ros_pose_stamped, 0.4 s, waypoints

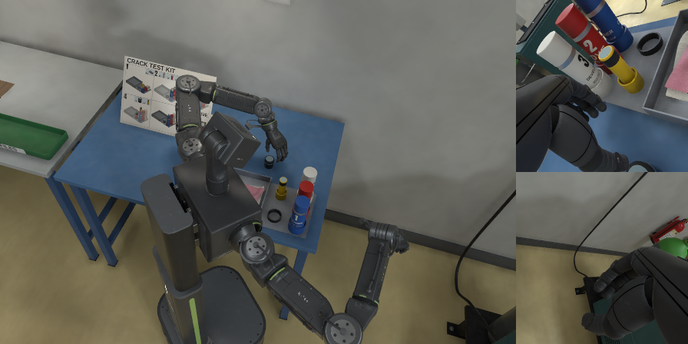R 480 -348 213, 1 0 -100, 100 0 1, 27, tips 13 20 104, 17 59 105, 3 59 105, -10 59 102, -23 61 92. L 412 224 118, 0 -1 -100, -17 99 -1, 55, tips 13 -6 105, 17 -73 106, 4 -73 105, -10 -73 102, -23 -75 92. Base. Camera -258 -655 1356, 36 52 -78, 86 -50 6
right_pose: {position: {x: 0.4797, y: -0.3475, z: 0.2128}, orientation: {x: 0.709, y: 0.706, z: 0.002, w: 0.002}}
right_gripper: {position: 0.0267}
right_thumb: {thumb_x: 0.0129, thumb_y: 0.0197, thumb_z: 0.1044}
right_index: {index_x: 0.0174, index_y: 0.0589, index_z: 0.1048}
right_middle: {middle_x: 0.0032, middle_y: 0.0589, middle_z: 0.1053}
right_ring: {ring_x: -0.0104, ring_y: 0.0589, ring_z: 0.1021}
right_little: {little_x: -0.0235, little_y: 0.0609, little_z: 0.0916}
left_pose: {position: {x: 0.4115, y: 0.2240, z: 0.1180}, orientation: {x: 0.083, y: -0.997, z: 0.003, w: 0.000}}
left_gripper: {position: 0.0546}
left_thumb: {thumb_x: 0.0128, thumb_y: -0.0057, thumb_z: 0.1047}
left_index: {index_x: 0.0174, index_y: -0.0728, index_z: 0.1057}
left_middle: {middle_x: 0.0037, middle_y: -0.0731, middle_z: 0.1052}
left_ring: {ring_x: -0.0103, ring_y: -0.0735, ring_z: 0.1021}
left_little: {little_x: -0.0232, little_y: -0.0749, little_z: 0.0917}
base: {forward: 0.0000, left: 0.0000, turn_left: 0.000}

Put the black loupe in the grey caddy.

right_pose: {position: {x: 0.4799, y: -0.3475, z: 0.2127}, orientation: {x: 0.709, y: 0.706, z: 0.002, w: 0.002}}
right_gripper: {position: 0.0269}
right_thumb: {thumb_x: 0.0126, thumb_y: 0.0199, thumb_z: 0.1043}
right_index: {index_x: 0.0174, index_y: 0.0590, index_z: 0.1048}
right_middle: {middle_x: 0.0032, middle_y: 0.0591, middle_z: 0.1054}
right_ring: {ring_x: -0.0104, ring_y: 0.0586, ring_z: 0.1018}
right_little: {little_x: -0.0234, little_y: 0.0610, little_z: 0.0916}
left_pose: {position: {x: 0.4226, y: 0.2649, z: 0.0869}, orientation: {x: 0.032, y: -0.999, z: -0.001, w: 0.001}}
left_gripper: {position: 0.0544}
left_thumb: {thumb_x: 0.0129, thumb_y: -0.0056, thumb_z: 0.1047}
left_index: {index_x: 0.0174, index_y: -0.0729, index_z: 0.1057}
left_middle: {middle_x: 0.0037, middle_y: -0.0735, middle_z: 0.1053}
left_ring: {ring_x: -0.0103, ring_y: -0.0737, ring_z: 0.1021}
left_little: {little_x: -0.0231, little_y: -0.0745, little_z: 0.0918}
base: {forward: -0.0002, left: 0.0000, turn_left: 0.000}
